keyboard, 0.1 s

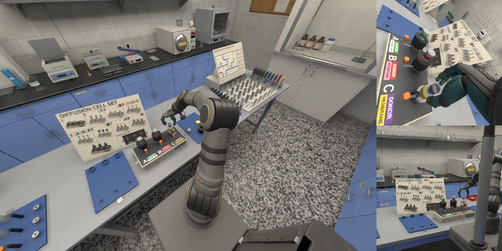R -114 549 527, 0 100 0, -99 0 12, 40, tips 13 12 105, 18 65 105, 3 65 105. Base. Camera 697, 0 73 68, 100 0 0

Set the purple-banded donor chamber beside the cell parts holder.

> f1 w1 x8 thumb 0 1 0 index 0 -1 0
